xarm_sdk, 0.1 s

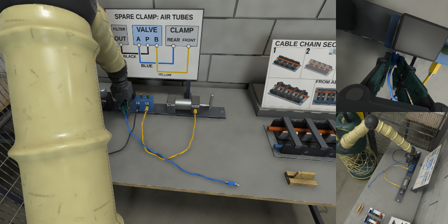R 790 -135 61, 0 0 -100, -16 -99 0, 14. Camera 161 -316 651, 71 -2 -70, -5 -100 -3
arm.set_servo_cartesian([789.9, -135.1, 61.3, 180.0, 0.0, -9.0])
arm.set_gripper_position(108)

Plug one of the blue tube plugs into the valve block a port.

arm.set_servo_cartesian([796.0, -136.2, 62.1, 180.0, -0.4, -9.1])
arm.set_gripper_position(0)
